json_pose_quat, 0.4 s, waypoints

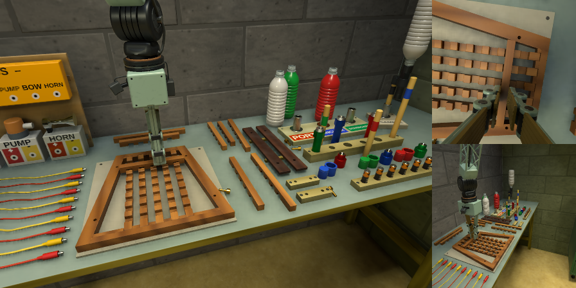R 774 -361 51, 0 0 -100, 100 -1 0, 15. Base. Camera 152 -356 429, 84 -23 -50, -27 -96 -2
{"arm": {"position": [0.774, -0.361, 0.051], "rotation": [0.001, 0.712, 0.702, 0.000], "gripper": 0.015}, "base": [0.000, 0.000, 0.000]}

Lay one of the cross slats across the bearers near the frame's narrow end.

{"arm": {"position": [0.774, -0.361, 0.048], "rotation": [0.000, 0.712, 0.702, -0.002], "gripper": 0.030}}
